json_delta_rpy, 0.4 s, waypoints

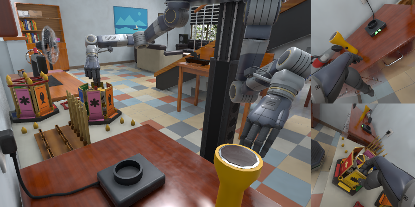R 448 -423 906, 2 6 -100, 41 91 6, 17, tips 15 31 125, 24 63 125, 6 63 125, -10 40 66, -22 40 59. L 350 379 894, 0 0 -100, -100 0 0, 96, tips 15 12 123, 21 -106 124, 4 -106 125, -13 -107 122, -28 -104 102. Base. Camera 829 547 1181, -59 -72 -37, -78 63 1

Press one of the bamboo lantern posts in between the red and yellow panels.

{"right": {"position": {"x": 1.3, "y": 1.6, "z": 16.0}, "thumb": {"thumb_x": 0.2, "thumb_y": -0.1, "thumb_z": 0.0}, "index": {"index_x": 0.0, "index_y": 0.3, "index_z": 0.0}, "middle": {"middle_x": 0.0, "middle_y": 0.1, "middle_z": 0.0}, "ring": {"ring_x": 0.0, "ring_y": -0.1, "ring_z": -0.1}, "little": {"little_x": 0.2, "little_y": 0.0, "little_z": 0.1}}, "left": {"position": {"x": 0.0, "y": 0.9, "z": -0.3}, "rotation": {"roll": 0.0, "pitch": -0.1, "yaw": 0.0}}, "base": {"forward": -0.1, "left": -0.5, "turn_left": 0.0}}
